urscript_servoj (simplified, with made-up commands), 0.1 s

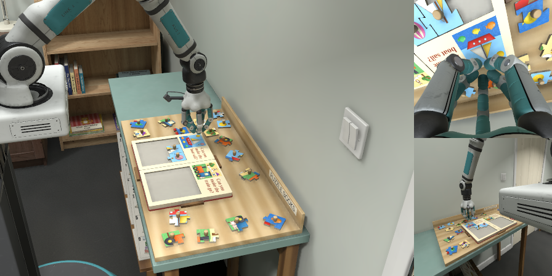R joints -15 46 103 -3 28 3, 582 134 90, 6 -1 -100, 97 25 6, 14, tips 0 -16 146, 15 -5 146, 8 12 146, -8 12 146, -15 -5 147. Torso joints 780. Base. Camera 228 -1215 911, 24 82 -53, 96 -27 1
servoj([-0.2598, 0.7946, 1.7987, -0.0456, 0.4917, 0.0504])
rq_move(232)
set_thumb([0.000, -0.016, 0.146])
set_index([0.015, -0.005, 0.146])
set_middle([0.008, 0.012, 0.146])
set_ring([-0.008, 0.012, 0.146])
set_little([-0.015, -0.005, 0.147])
set_torso([0.780])
set_base([0.000, 0.000, 0.0000])

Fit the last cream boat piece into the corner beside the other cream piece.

servoj([-0.3172, 0.8611, 1.6656, -0.0957, 0.4789, -0.2088])
rq_move(229)
set_thumb([0.000, -0.016, 0.147])
set_index([0.015, -0.004, 0.146])
set_middle([0.009, 0.013, 0.147])
set_ring([-0.009, 0.013, 0.147])
set_base([0.000, 0.000, 0.0002])
